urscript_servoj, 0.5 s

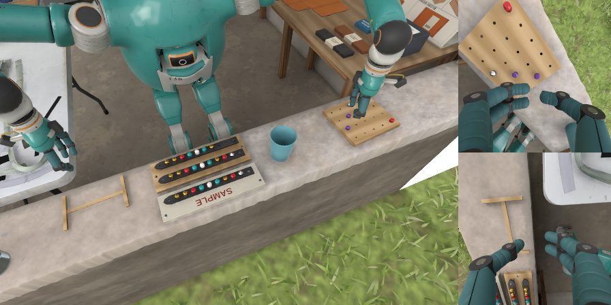R joints 90 118 -62 126 107 -78 -146, 381 -398 122, -1 1 -100, -100 0 1, 33, tips 0 -25 145, 12 24 146, -12 24 147. L joints 100 95 -70 96 -80 85 -11, 514 421 96, -1 0 -100, 80 -60 -1, 14, tips 0 16 129, 12 -15 131, -12 -15 130. Torso joints 330. Base. Camera 901 -101 679, -55 16 -82, 36 93 -5
servoj([1.5754, 2.0530, -1.0761, 2.2004, 1.8655, -1.3570, -2.5508]) # right
rq_move(189) # right
set_thumb([0.000, -0.025, 0.145]) # right
set_index([0.012, 0.024, 0.146]) # right
set_middle([-0.012, 0.024, 0.147]) # right
servoj([1.7442, 1.6576, -1.2273, 1.6786, -1.4041, 1.4752, -0.1879]) # left
rq_move(227) # left
set_thumb([0.000, 0.016, 0.129]) # left
set_index([0.012, -0.015, 0.131]) # left
set_middle([-0.012, -0.015, 0.130]) # left
set_torso([0.330])
set_base([0.000, 0.000, 0.0000])

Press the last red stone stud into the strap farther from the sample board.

servoj([1.5764, 2.0533, -1.0749, 2.2000, 1.8661, -1.3587, -2.5510]) # right
set_thumb([0.000, -0.026, 0.145]) # right
servoj([1.6800, 1.6160, -1.2399, 1.2950, -1.3972, 1.4625, -0.5598]) # left
rq_move(228) # left
set_thumb([0.000, 0.015, 0.130]) # left
set_middle([-0.012, -0.015, 0.131]) # left
set_base([0.000, 0.000, -0.0001])
